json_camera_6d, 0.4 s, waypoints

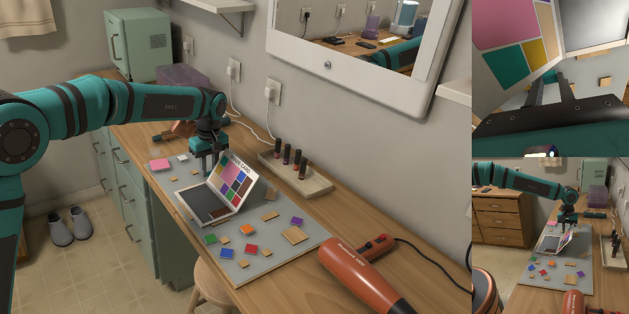R -82 43 1127, -3 85 53, -84 26 -47, 28. Base. Camera 663, 3 -85 -53
{"arm": {"position": [-0.082, 0.043, 1.127], "rotation": [0.538, 0.459, -0.707, -0.843, 0.263, -0.469], "gripper": 0.028}, "base": [0.000, 0.000, 0.000]}

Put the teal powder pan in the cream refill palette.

{"arm": {"position": [-0.097, 0.017, 1.104], "rotation": [0.761, 0.360, -0.540, -0.649, 0.385, -0.657], "gripper": 0.024}, "base": [0.000, 0.000, 0.000]}
